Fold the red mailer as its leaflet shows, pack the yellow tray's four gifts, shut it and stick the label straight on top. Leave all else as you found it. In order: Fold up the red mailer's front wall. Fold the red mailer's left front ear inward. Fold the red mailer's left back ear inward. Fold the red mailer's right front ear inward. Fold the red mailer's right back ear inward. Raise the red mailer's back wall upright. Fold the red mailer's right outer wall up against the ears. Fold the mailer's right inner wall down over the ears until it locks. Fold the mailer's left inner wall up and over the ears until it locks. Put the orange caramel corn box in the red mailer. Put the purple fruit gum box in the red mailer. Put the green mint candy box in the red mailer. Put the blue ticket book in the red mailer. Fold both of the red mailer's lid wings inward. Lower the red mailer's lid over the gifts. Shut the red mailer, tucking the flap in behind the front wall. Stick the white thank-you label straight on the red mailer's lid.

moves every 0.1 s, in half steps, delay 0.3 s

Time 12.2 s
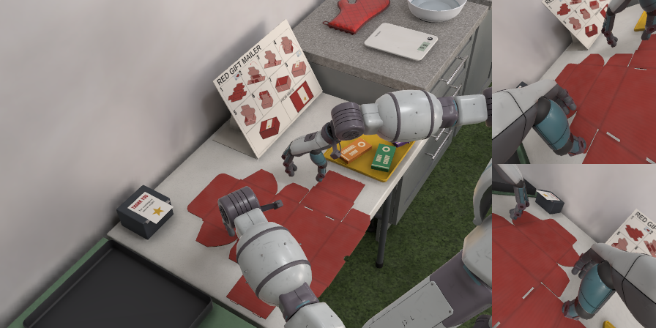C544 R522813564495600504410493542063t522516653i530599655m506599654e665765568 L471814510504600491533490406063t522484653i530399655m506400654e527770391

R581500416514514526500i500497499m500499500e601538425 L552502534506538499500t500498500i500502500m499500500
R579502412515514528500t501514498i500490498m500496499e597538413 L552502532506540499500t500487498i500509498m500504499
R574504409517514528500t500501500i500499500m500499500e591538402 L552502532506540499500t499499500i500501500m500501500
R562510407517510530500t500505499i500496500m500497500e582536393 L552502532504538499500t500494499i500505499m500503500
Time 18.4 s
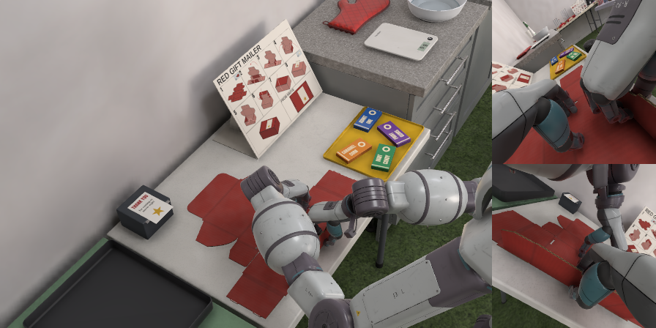C544 R528824510500600500419500558000t522550649i529568651m506570651e659792519 L507823534500600501442501419049t522477653i530407655m506407654e527770411

R498506502t503521491i500486494m500495498
Rt503522491 L496502490502498498500
Rt503524490i499483493m501493498 L491476481505498495500t502504501
Ri499482493 L477458461511498492500
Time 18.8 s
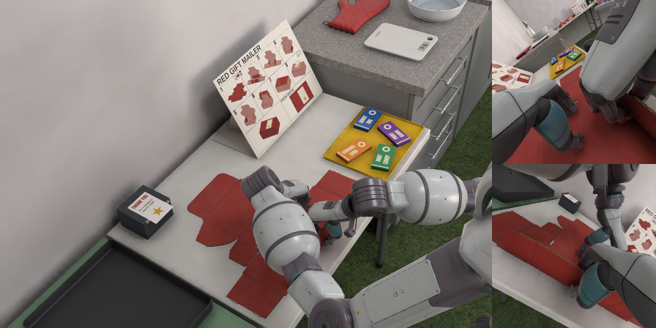C544 R527824511500600500419500558000t522550649i529568652m506569652e659792519 L507823534500600501442500419049t522477653i530407655m506407654e527769411

Rm500492497 L463456433514498490500t499499500i500501499
Rt504525490i500481492 L459476409516498487500t498495499i500505499m500503500
L455486400516496487500t498493499i500506500m500505500
L455490398516496487500m500505500
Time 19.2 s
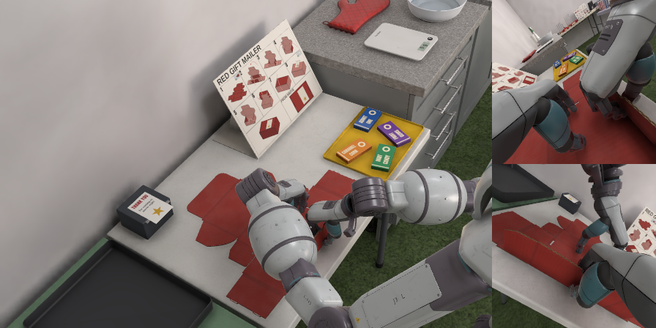C544 R527824511500600500419500558000t522550650i530567652m507568652e659792519 L505818530503600506442506418055t523481654i530404655m506406654e526769406

L453492398516498487500t500496500i500504500m500505500
L455494398516498487500t500497500i500506500m500505500
L455494398516498489500t500497500i500506500m500505500
L462498395516498487500t500496500i500505500m500505500
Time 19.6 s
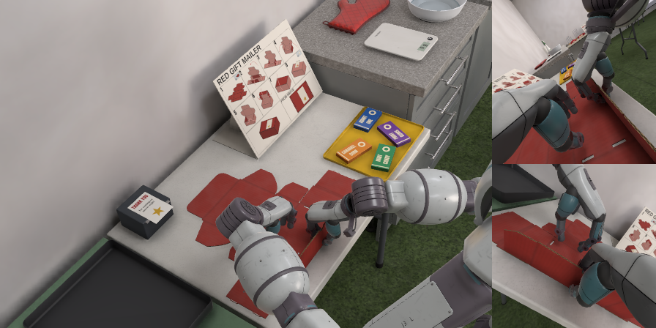C544 R527824511499600500419500558000t522551650i528567653m505568652e659792519 L496814511511598517445520419043t521474653i530410655m506411654e527769388

L472502393520498485500t500496500i500506500m500505500
L486508391524496484500t500496500i500506500m500505500
L496512389526496484500t500496500i500506500m500505500e546502423
L511516393527496481500t500496500i500506500m500505500e553506428
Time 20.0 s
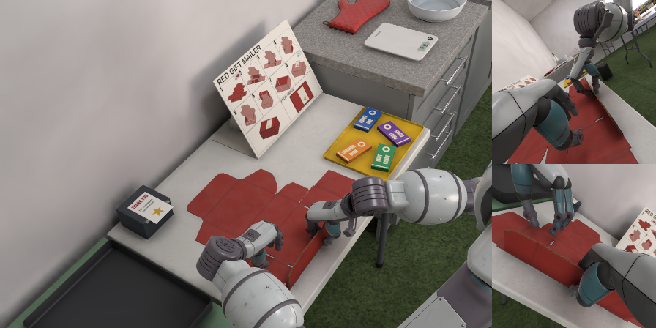C544 R527824511499600500419500558000t522551650i528567653m505568652e659792519 L488812491518594529448535422032t522471653i530417655m506418654e530768372

L530520400527496481500t500496500i500506500m500505500
L553526418525496482500t500495500i500506500m500505500
L565524441522498484500t499495500i500506500m500505500
L567522463518500489500t499495500i500506500m500505500
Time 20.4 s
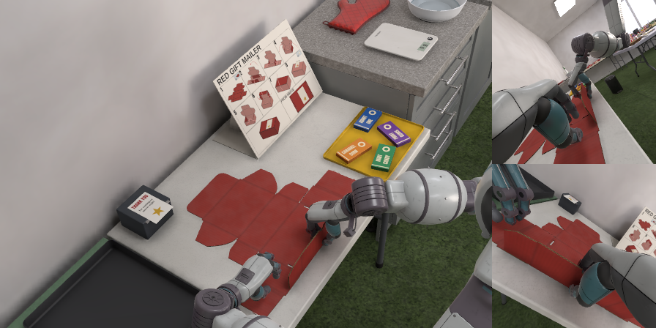C544 R527824511499600500419500558000t522551650i528567653m505568652e659792519 L489813470528584547456554429021t522466653i530425655m506424654e538768357

L559520474515500491500t500495500i500506500m500505500
L540514483509500492500t500495500m500505500
L519508491t500495500m500504500
L504504497502500498500t500495500m500503500
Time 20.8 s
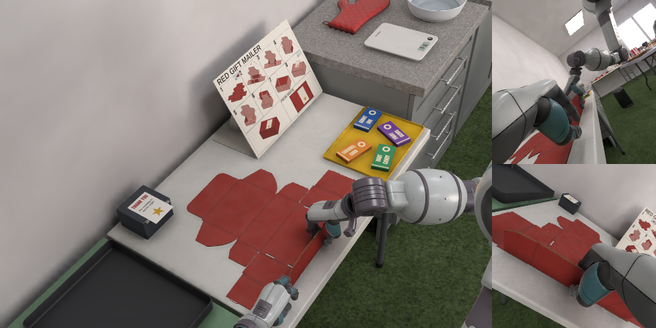C544 R527824511499600500419500558000t522551650i528567653m505568652e659792519 L501817459534573559462568437008t521460653i530432655m506430655e553772348

Lt500495500
Lt500495500
hold
Lt501491497i500506497m500503498
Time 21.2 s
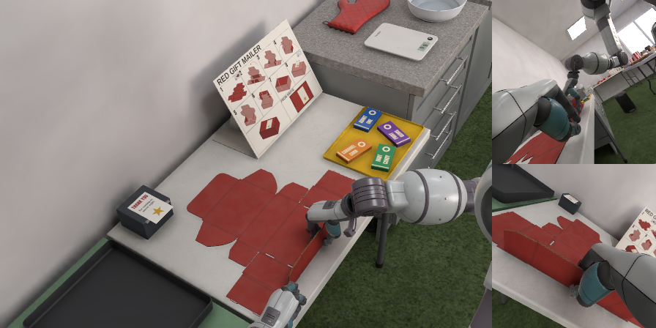C544 R527824511499600500419500558000t522551650i528567653m505568652e659792519 L505818457535570562464571439000t522453653i530435655m506436655e558774346

Rt503525489i501480491m501491496 L498502502t502481493i499514494m500506497
Lt503476490i499517492m501508496
Lt502484494i499512495m500504498
L500502500t501493497i500506497m500501500
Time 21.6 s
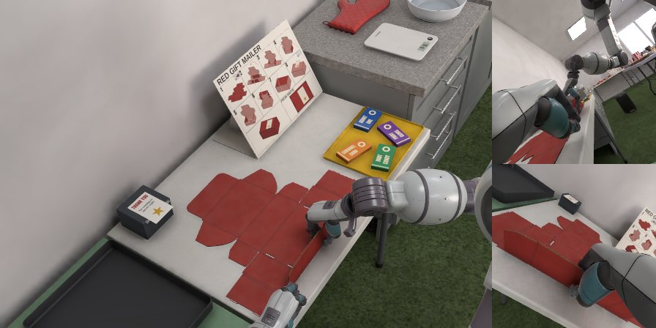C544 R527824511499600500419500558000t522551650i529567653m505568652e659792519 L505818457536570561464571439000t522449653i530436655m506437654e558774346

Lt500501499i500501499m500498501
Lt500502500i500501500m500497501
L501502504t500501500i500501500m500498501
R500514498 L512508522
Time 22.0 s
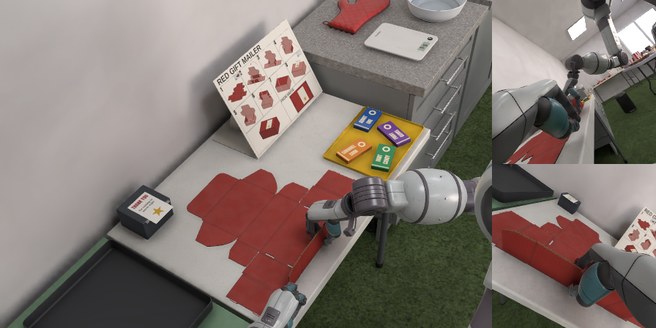C544 R527824511500600500419500558000t523550651i536566653m506568652e659792519 L505819458536570561464571439000t521449652i530436654m506439653e558774346

R499518496 L521516543e503510518
L525516555
R500518498t502527487i493484492m501493496 L513512553t501493498i499505498m500502499
L490506550t503480492i499514494m501506496
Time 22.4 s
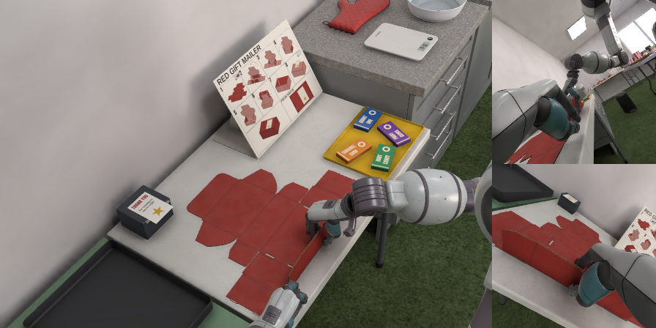C544 R527824511499600500419499559000t523550651i536566653m506568652e659792519 L506820460536570561464571439000t521451652i530436655m506437654e558775347

L463502549t503475490i499517493m501508496
L448500551t502484494i499511496m500504498
L444500556498500500500t501492497i498505498m500501500
L454500566t500500499i498500499m499499500
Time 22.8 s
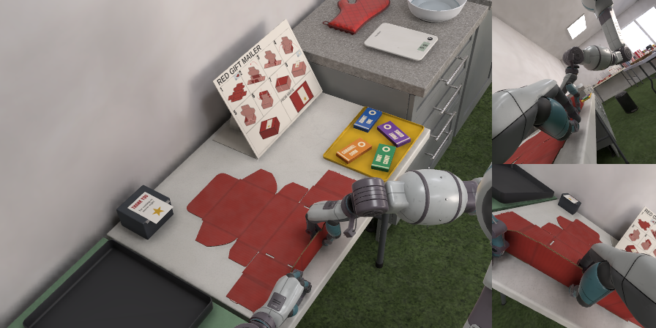C544 R527824510499600500419499558000t521551650i529568653m506569652e659792519 L507822472536570561464571439000t521448651i532437654m506439653e556778356

Rt505524489i500481491m500491496 L466500575t500503500i500499500m500498501
L493500578
L512500575e493508542
L533500564e506510525
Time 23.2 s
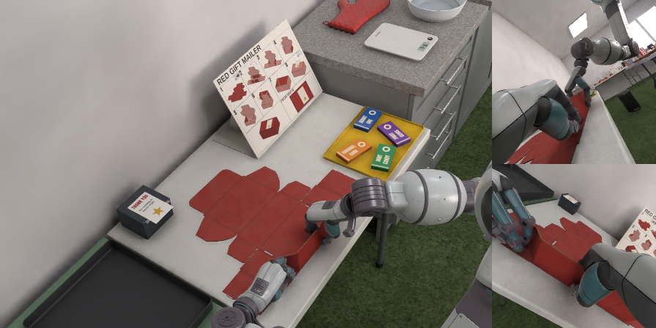C544 R526824511499600500419499558000t521552650i529569653m506569652e659792519 L498822482536571561464571439000t520449651i531436654m506439653e549779365

L539500550t500499500e514512514
L546500533
L546502519
L537500504t502486495i499508497m500504498
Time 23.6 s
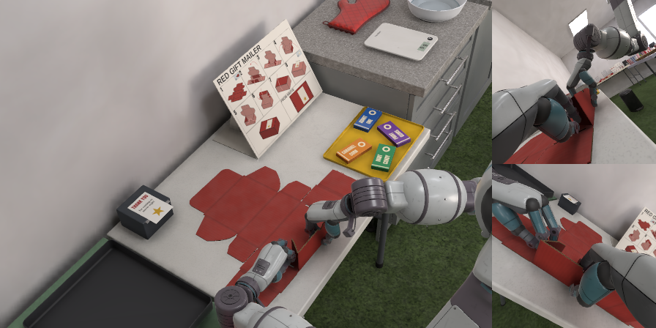C544 R527824511499600500419499558000t521552650i530569653m506569652e659792519 L501821496536571561464571439000t520452652i531437654m506437654e547780375

L526500498t504474489i498517492m500508495
L495500495t504471487i499519491m501510495
L468504493t503479491i499513494m501506497
L445502477t503487494i502508496m500503498
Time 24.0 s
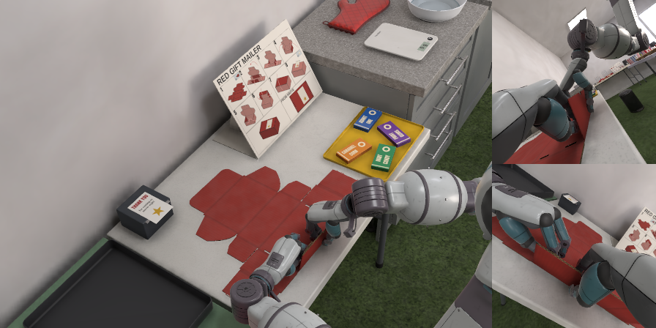C544 R527824511499600500419499558000t521550650i530568652m506568652e659792519 L509821499535571561464570439000t520449651i531438654m506438653e552782374

L438500455t504491496i504506498m499502499
L433494438t501500498i500498500m499495500
R498514502 L429488439t500516501i500483502m499489501e461474482
R487508510 L414480470498504502500t500526502i501478503m499478502
